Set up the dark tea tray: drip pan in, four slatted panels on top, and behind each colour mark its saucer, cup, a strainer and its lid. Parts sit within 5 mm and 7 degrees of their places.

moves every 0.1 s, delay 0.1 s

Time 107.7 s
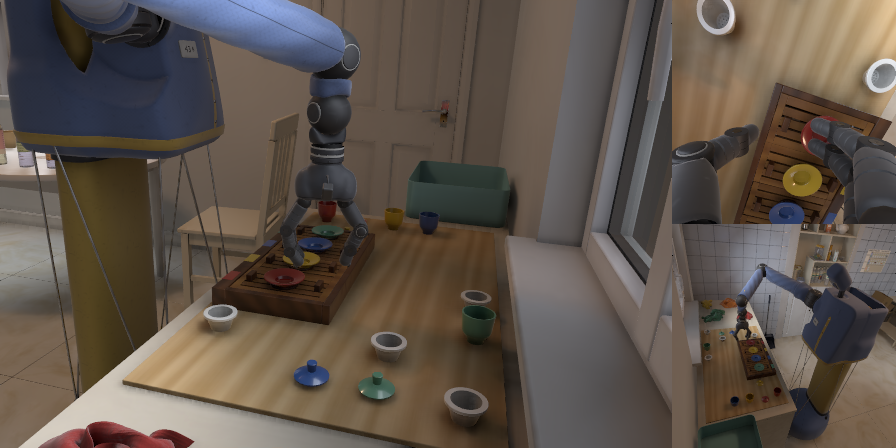C517 R500582479500600500400500506063t500457676i515542678m485542678e420462419

R527498491500519499500
R527499491500518499500e515498506
R527499491499518499500
R528498492499519500500
R527498492500519500500
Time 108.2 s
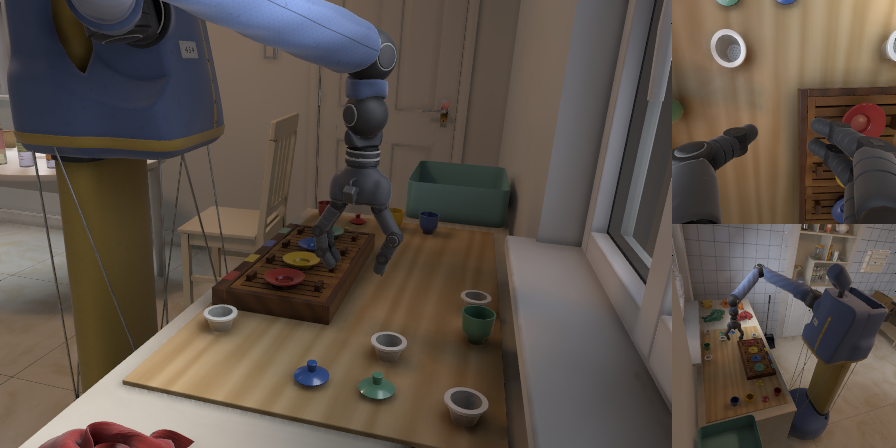C517 R515582474500600500408500540068t500454676i515544678m485544678e429461422

R528498491500519499500
R527499491499518499500
R527499491499518500500
R527498492499519499500e519500509
R528498492499519499500
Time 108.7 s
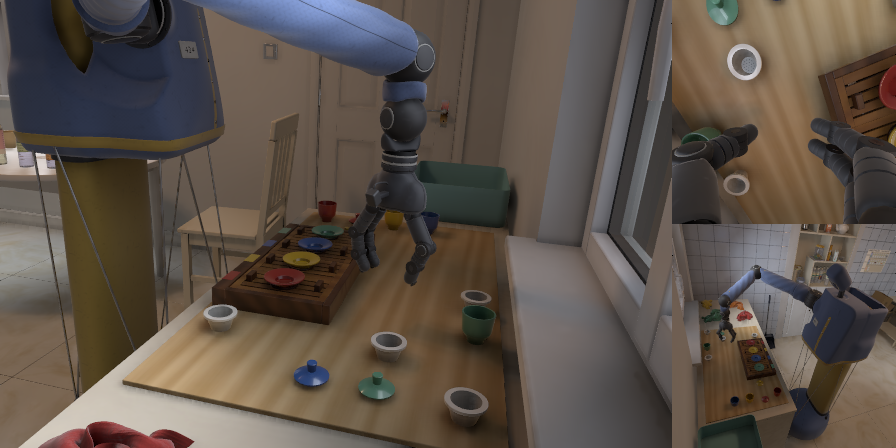C517 R531582468499600500428499569068t500454676i515544678m485544678e439461426

R527498492500518499500
R527499491500518499500
R527500491499519500500
R528499491499519500500
R528499492499518499500
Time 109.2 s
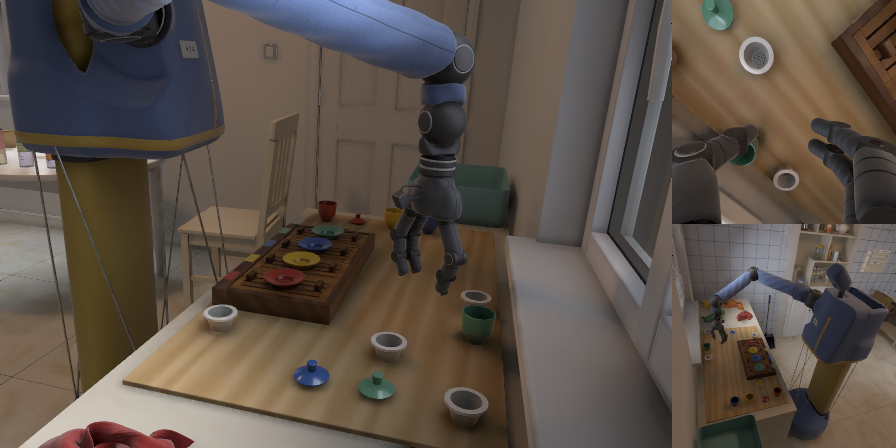C517 R544583463500600500454499589068t500454676i515544678m485544678e447463431

R527500491499518499500e521504513
R527500491499519499500
R527500491499519499500
R525504492500516499500
R522506494500512499500
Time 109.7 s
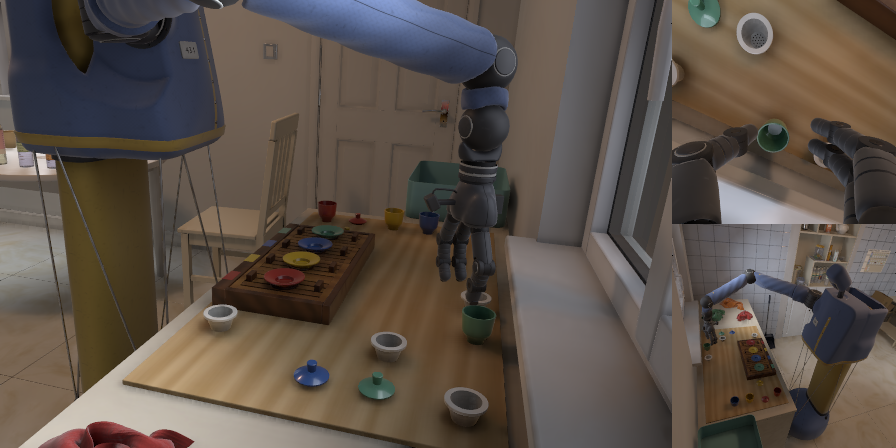C517 R560583458500600500487500599068t500454676i515544678m485544678e458465437

R513504497499507499500
hold
R499498501
hold
R499498501
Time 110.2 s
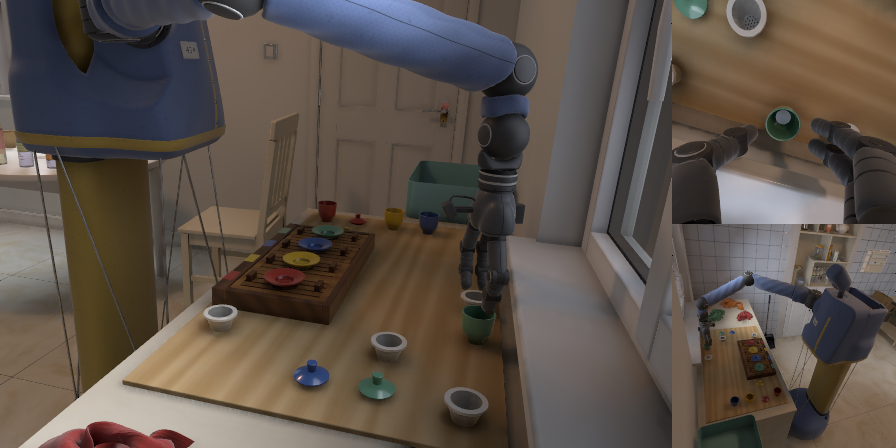C517 R566585456501600500499500600068t500454676i515544678m485544678e462467440

hold
hold
R499506500
R499514498
R499519499
R499518500
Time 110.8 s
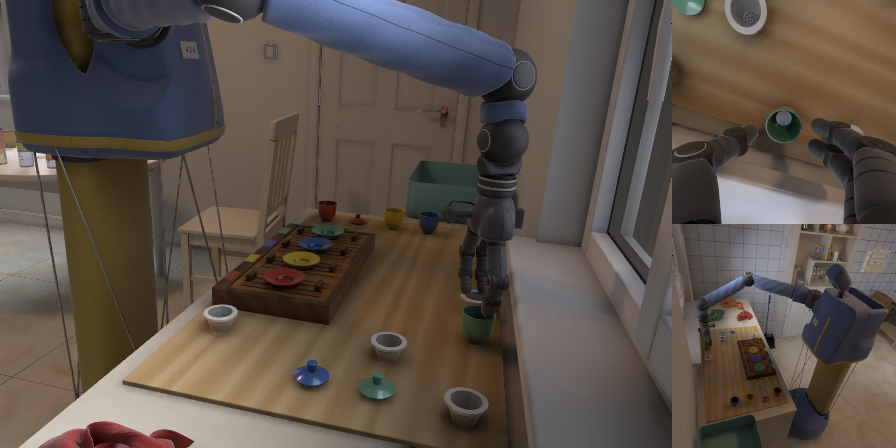C517 R566589455501600500499500600068t500454676i515544678m485544678e463469441

R499515501
R499511501e505506505
R499505501
hold
hold
